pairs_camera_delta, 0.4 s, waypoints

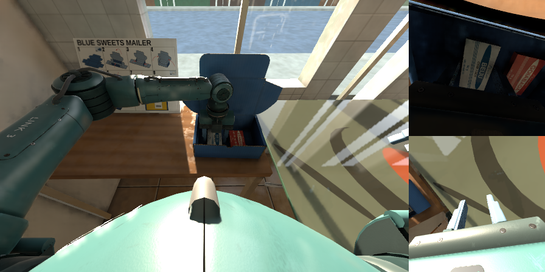R 513 18 348, -23 49 84, 91 41 1, 40. L 39 9 525, -1 67 75, 100 3 -2, 64. Base. Head 0 49. Camera 418, 0 -66 -75

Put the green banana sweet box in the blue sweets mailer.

R: position x=+0 y=-1 z=+1 rotation rx=+0.4 ry=+0.1 rz=+0.1 | L: position x=+0 y=-13 z=-15 rotation rx=+0.1 ry=+0.1 rz=+0.0 grip=+3 | base forward=+0 left=+0 turn_left=+0.0
